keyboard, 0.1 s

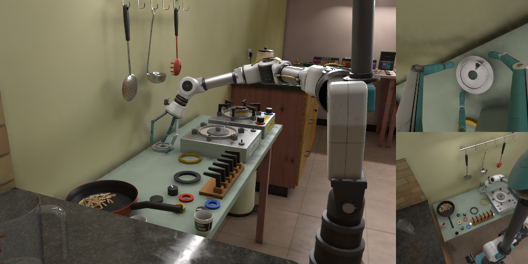R -176 544 1491, -49 87 -10, 85 50 18, 107, tips 0 -27 200, 66 38 200, -66 38 200. Camera 1357, 0 31 95, 100 -1 0

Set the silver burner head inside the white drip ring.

> x1
